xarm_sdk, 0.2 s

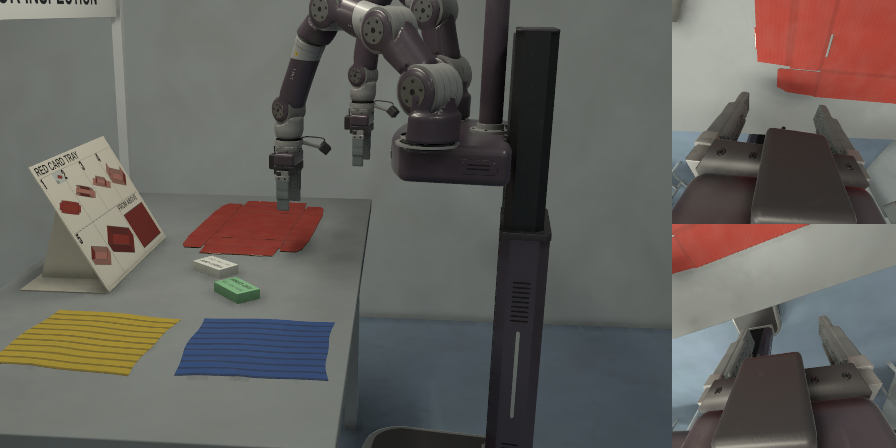R 284 -299 191, 0 0 -100, 0 -100 0, 94. L 413 -28 127, 0 0 -100, 0 -100 0, 94. Base. Camera -95 1802 580, 20 -94 -26, -98 -21 1
right.set_servo_cartesian([284.2, -299.4, 190.8, 180.0, 0.1, 0.0])
right.set_gripper_position(850)
left.set_servo_cartesian([412.6, -28.1, 127.4, 180.0, 0.0, 0.0])
left.set_gripper_position(850)
base.move(0.0, 0.0, 0.0)

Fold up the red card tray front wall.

right.set_servo_cartesian([284.8, -300.3, 190.3, 180.1, 0.1, 0.0])
left.set_servo_cartesian([413.2, -29.0, 127.1, 180.1, 0.0, 0.0])
base.move(18.6, -49.7, 1.0)
